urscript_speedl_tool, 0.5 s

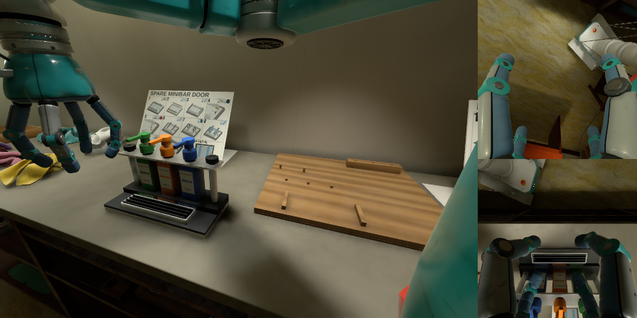R -231 101 253, 0 100 0, -43 0 90, 60, tips 0 -36 123, 37 0 123, 0 37 123, -37 0 123. L -403 -104 -118, 0 100 0, 70 0 71, 126, tips 0 73 123, 73 0 123, 0 -73 123, -73 0 123. Base. Head -46 23. Camera 1113, 0 39 92, 100 0 0

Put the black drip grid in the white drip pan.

speedl(in_tool([0.001, 0.000, -0.007, 0.00, 0.01, 0.00]), a=5) # right
rq_move(134) # right
set_thumb([0.000, 0.000, 0.000]) # right
set_index([0.000, 0.000, 0.000]) # right
set_middle([0.000, 0.000, 0.000]) # right
set_ring([0.000, 0.000, 0.000]) # right
speedl(in_tool([0.000, 0.000, 0.000, 0.00, 0.00, 0.00]), a=5) # left
rq_move(0) # left
set_thumb([0.000, 0.000, 0.000]) # left
set_index([0.000, 0.000, 0.000]) # left
set_middle([0.000, 0.000, 0.000]) # left
set_ring([0.000, 0.000, 0.000]) # left
set_base([0.000, 0.000, 0.000])
set_head([0.00, 0.00])
